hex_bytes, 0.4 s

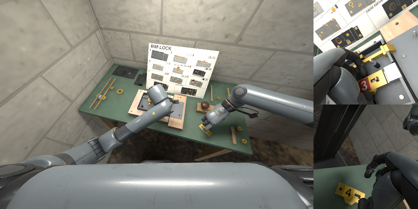R 287 548 220, -2 100 1, -89 -1 -46, 26, tips 17 17 108, 27 75 109, 6 44 75, -13 40 66. L 19 554 348, -3 99 -16, -6 -16 -99, 18, tips 17 -22 108, 26 -69 109, 6 -45 70, -13 -41 62. Base. Camera 1452, 0 84 55, 100 0 0

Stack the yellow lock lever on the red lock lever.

800800800800800800BBB80080080080080080080080080080080080076C8106E78207FB81AD1580080080080080080080080D803802800817800800800
